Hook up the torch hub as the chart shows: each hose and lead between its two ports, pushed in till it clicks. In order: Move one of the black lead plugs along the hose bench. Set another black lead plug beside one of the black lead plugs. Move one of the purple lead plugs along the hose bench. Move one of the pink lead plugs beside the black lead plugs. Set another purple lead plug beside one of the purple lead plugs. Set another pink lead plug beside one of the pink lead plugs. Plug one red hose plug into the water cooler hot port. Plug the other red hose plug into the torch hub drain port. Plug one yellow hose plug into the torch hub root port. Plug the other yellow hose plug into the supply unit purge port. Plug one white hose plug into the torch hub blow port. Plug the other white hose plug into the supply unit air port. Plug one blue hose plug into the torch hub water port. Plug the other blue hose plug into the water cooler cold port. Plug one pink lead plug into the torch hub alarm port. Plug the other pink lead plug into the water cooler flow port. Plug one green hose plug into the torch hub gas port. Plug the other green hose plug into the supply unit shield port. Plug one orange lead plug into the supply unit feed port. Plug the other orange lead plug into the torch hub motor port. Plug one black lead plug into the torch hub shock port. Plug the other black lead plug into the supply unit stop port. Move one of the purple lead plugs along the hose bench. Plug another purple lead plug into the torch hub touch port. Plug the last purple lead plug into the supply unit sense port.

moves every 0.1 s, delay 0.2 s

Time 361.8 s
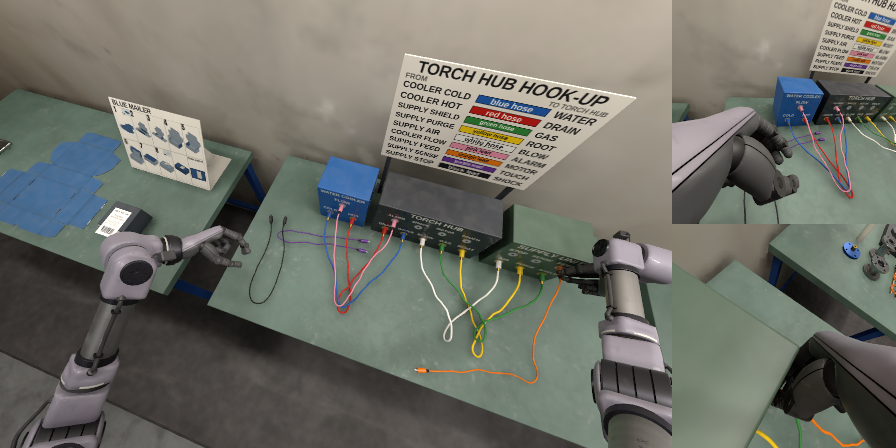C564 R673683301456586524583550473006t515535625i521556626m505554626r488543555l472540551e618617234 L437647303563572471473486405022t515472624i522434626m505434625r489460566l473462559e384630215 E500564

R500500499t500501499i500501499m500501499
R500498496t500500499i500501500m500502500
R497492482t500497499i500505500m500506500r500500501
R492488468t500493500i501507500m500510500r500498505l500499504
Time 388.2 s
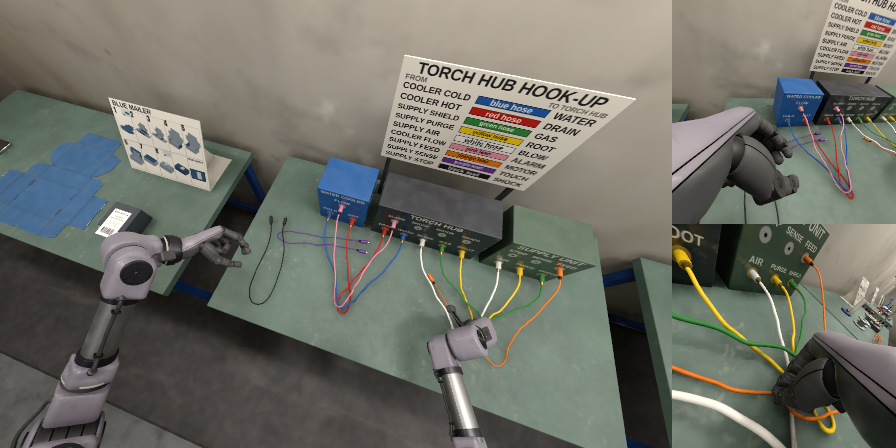C564 R603713267500600507598498520000t512540625i520545624m505550626r488543556l472540551e567646179 L437647303563572471473486405022t515472624i522434626m505434625r489460566l473462559e384630215 E500564

hold
hold
hold
hold
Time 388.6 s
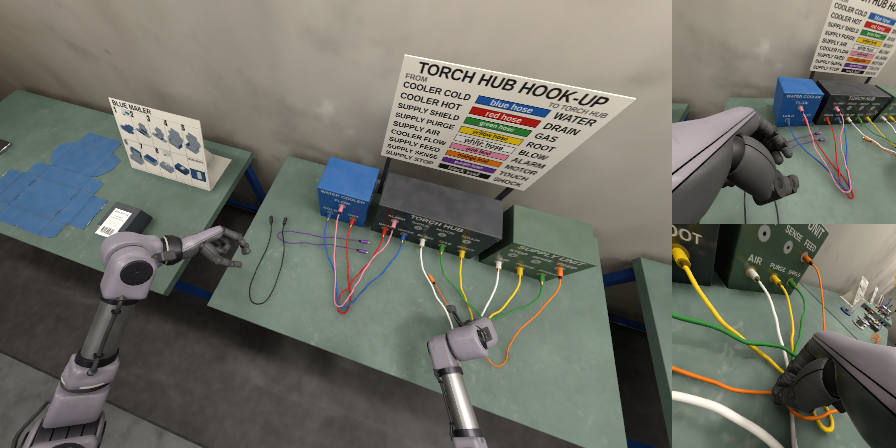C564 R603713266500600507598498520000t512540625i520544624m505550626r488543556l472540551e567646179 L437647303563572471473486405022t515472624i522434626m505434625r489460566l473462559e384630215 E500564

Rt507535482i499488494m500484490r500500501
Rt504516493i500502500m500498496r500499505l500498504
Rt503495499i501516502m500511499r500500507l500499504
Rt502488500i502520502m500515500r500498509l501498506
Rt502485500i502520501m500514500l500499505
Rt501490500i502516500m500510500
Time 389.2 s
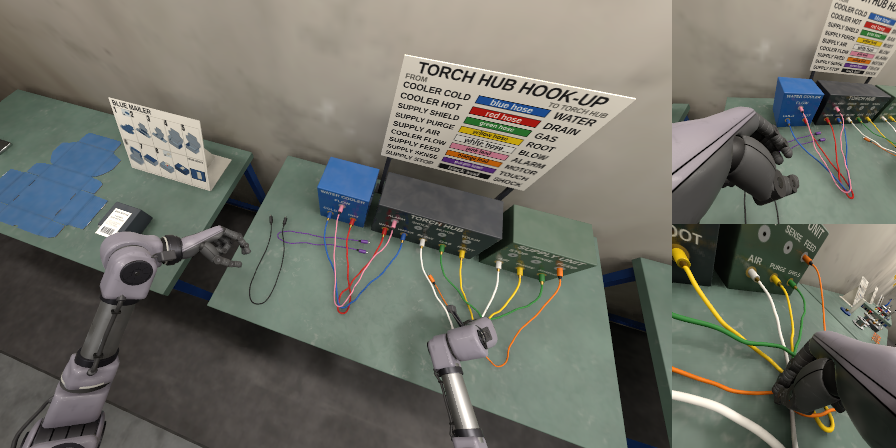C564 R603713266500600507598498520000t514540624i521551624m505557625r488542561l473539555e567646179 L437647303563572471473486405022t515472624i522434626m505434625r489460566l473462559e384630215 E500564

R500500501t500497500i500504500m500507500l500500502
Ri500499500
R500498502
R499494505
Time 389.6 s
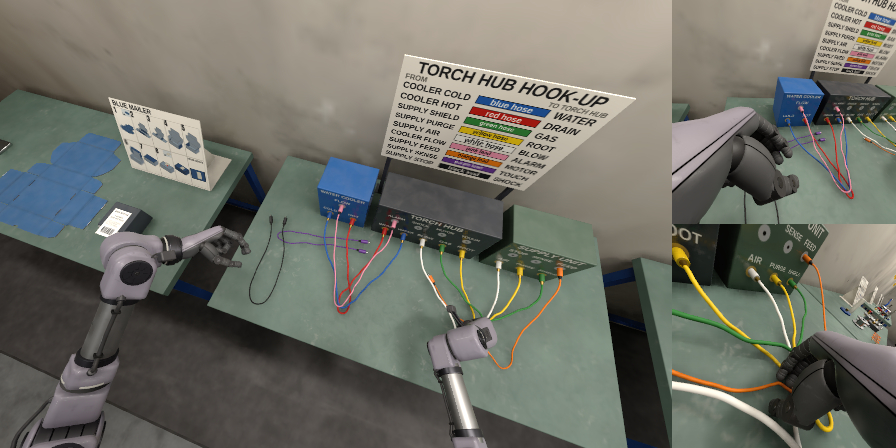C564 R603713266500600507598498520026t515528624i522569625m505568625r489540566l473538559e567646179 L437647303563572471473486405022t515472624i522434626m505434625r489460566l473462559e384630215 E500564

R498488511500499500500i500499500m500500501
R496481517500498500500
R493477521500497500500m500498501
R490477523500496500500m500497500
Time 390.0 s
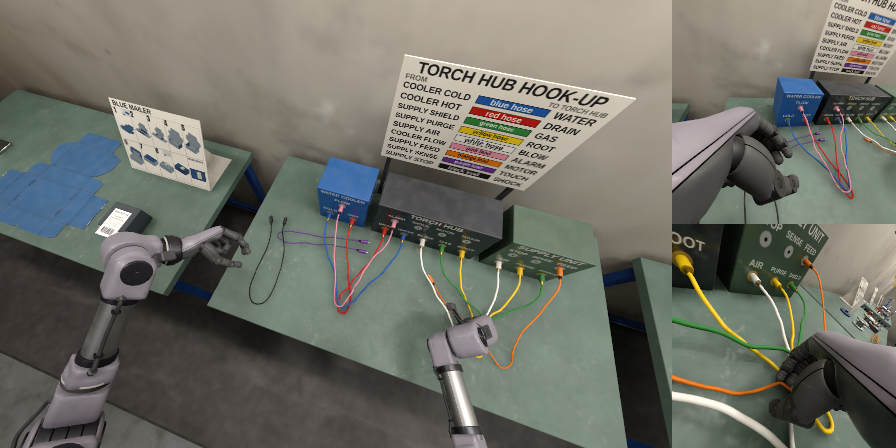C564 R602708271500600507598498522025t515528625i522566625m505569625r489540566l473538559e567647181 L437647303563572471473486405022t515472624i522434626m505434625r489460566l473462559e384630215 E500564

R487480525500495500500m500497500
R485485526500495500500
R483489527500495500500
R481493528500494500500
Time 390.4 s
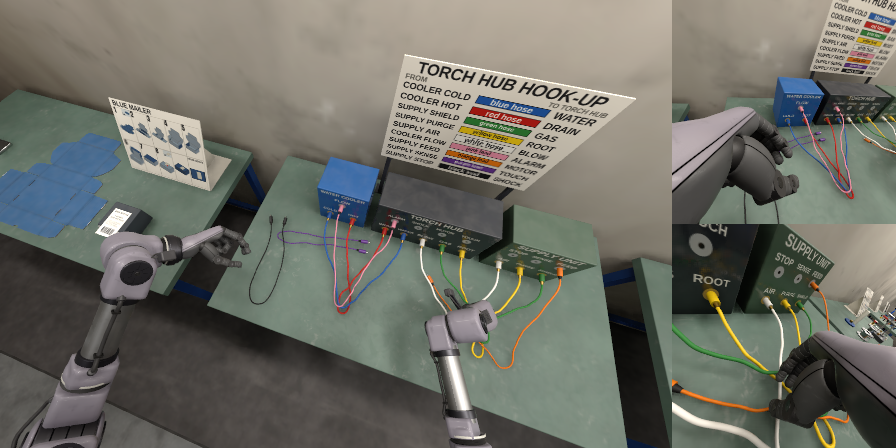C564 R597700281500600507596498528023t515528625i522566625m505566626r489540566l473538559e562650189 L437647303563572471473486405022t515472624i522434626m505434625r489460566l473462559e384630215 E500564

R481497529500494500500
R482501529500495500500
R485504528500496500500
R489507525501497500500
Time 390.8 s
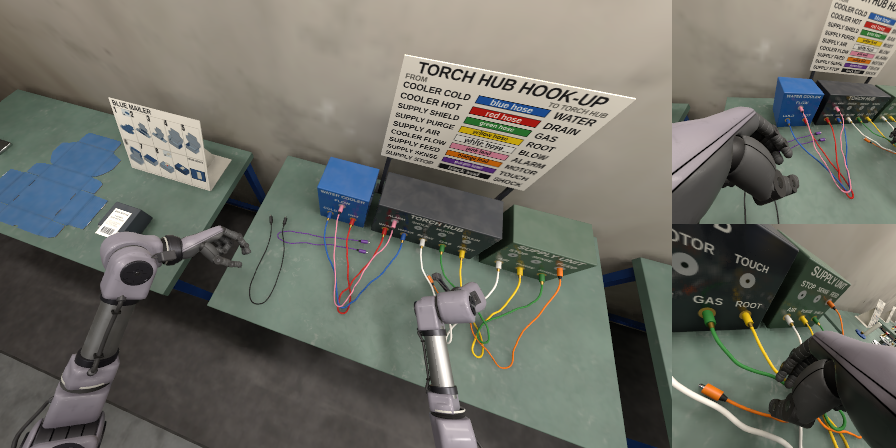C564 R590698292499600507594498535023t515528625i522566625m505566626r489540566l473538559e554652200 L437647303563572471473486405022t515472624i522434626m505434625r489460566l473462559e384630215 E500564

R492508520501497500500
R496507513
R498504507
R500502503
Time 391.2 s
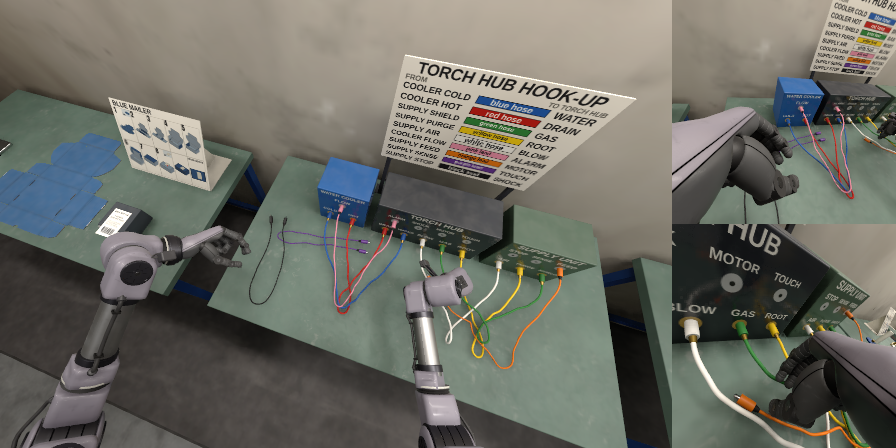C564 R586701301499600507592498539023t515528625i522566625m505566626r489540566l473538559e551652207 L437647303563572471473486405022t515472624i522434626m505434625r489460566l473462559e384630215 E500564

hold
R500500500
hold
hold
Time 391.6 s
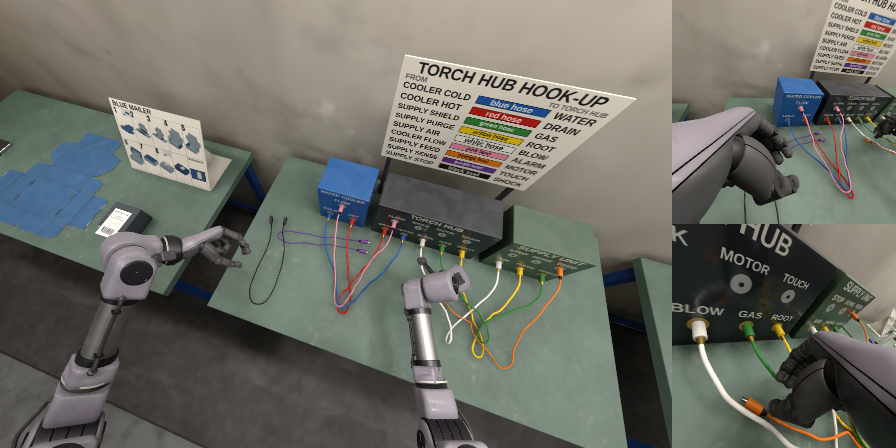C564 R586701302499600507592498539023t515528625i522566625m505566626r489540566l473538559e551652208 L437647303563572471473486405022t515472624i522434626m505434625r489460566l473462559e384630215 E500564

hold
R499500500
hold
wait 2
R499507502
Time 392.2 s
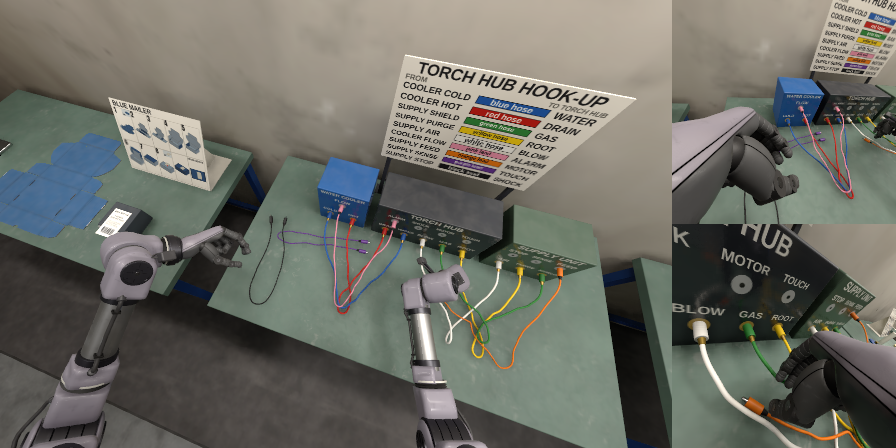C564 R585701303499600507592498539023t515528625i522566625m505566626r489540566l473538559e551652208 L437647303563572471473486405022t515472624i522434626m505434625r489460566l473462559e384630215 E500564

R497515504
R496517504500499500500
R497515502
R497512500
